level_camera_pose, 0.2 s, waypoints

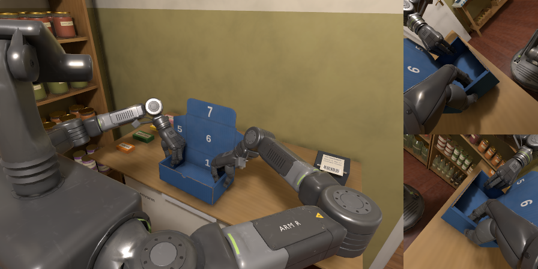R 72 538 615, 0 100 -1, -88 0 48, 4, tips 14 33 125, 23 53 126, 6 52 125, -10 43 56, -22 42 51. L -113 539 739, -1 100 0, -75 0 66, 5, tips 16 -35 123, 23 -55 125, 7 -53 124, -10 -42 57, -22 -41 52. Base. Camera 1469, 0 49 87, 100 -1 0
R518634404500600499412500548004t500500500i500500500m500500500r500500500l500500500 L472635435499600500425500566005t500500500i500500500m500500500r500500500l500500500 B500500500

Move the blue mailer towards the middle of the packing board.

R517634414500600500412500547000t503523492i497487495m500491494 L469635442499600500424500565000t502482494i498511496m499506497r499500499l501500500
